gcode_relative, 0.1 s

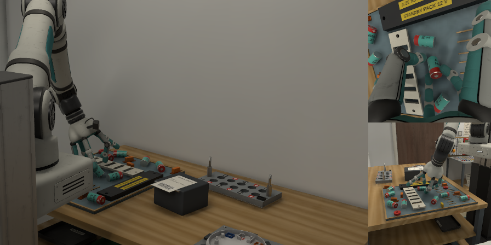R 590 185 62, 12 -45 -88, -23 85 -47, 39, tips 0 -23 145, 104 -34 137, 19 22 146, -19 23 146, -105 -34 136. Base. Camera -782 -792 644, 87 43 -26, 45 -89 4

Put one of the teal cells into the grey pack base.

G91 G1 X0.5 Y0.1 Z9.6 A0.0 B0.0 C0.0 S24.1
M100 (index) -1.0 0.2 0.7
